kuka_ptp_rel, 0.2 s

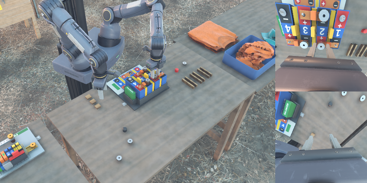R joints 11 7 -8 108 -21 59 -29, 371 -366 216, 1 0 -100, 34 -94 0, 57. L joints -7 64 46 73 -58 79 -139, 514 -50 153, 0 0 -100, 35 94 0, 32. Torso joints 584. Base. Camera 992 -1107 1213, -34 60 -72, 87 49 0

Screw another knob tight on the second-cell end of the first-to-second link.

L: PTP_REL {A1 -1.80, A2 -1.33, A3 -3.84, A4 -0.13, A5 3.30, A6 -1.71, A7 21.71}
